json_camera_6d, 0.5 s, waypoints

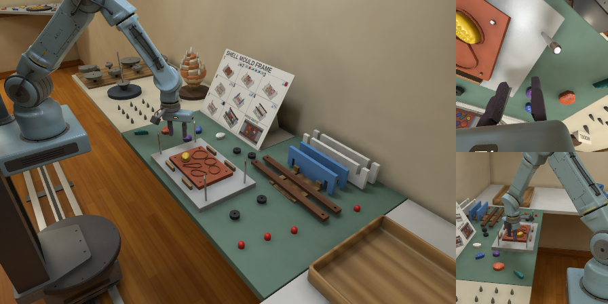R -200 -70 1162, -1 87 49, -98 -11 17, 39. Base. Camera 657, 0 -84 -55
{"arm": {"position": [-0.200, -0.070, 1.162], "rotation": [-0.205, 0.483, -0.851, -0.979, -0.109, 0.174], "gripper": 0.039}, "base": [0.000, 0.000, 0.000]}

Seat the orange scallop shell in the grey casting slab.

{"arm": {"position": [-0.268, -0.158, 1.297], "rotation": [-0.596, 0.438, -0.673, -0.803, -0.334, 0.493], "gripper": 0.056}, "base": [0.000, 0.000, 0.000]}
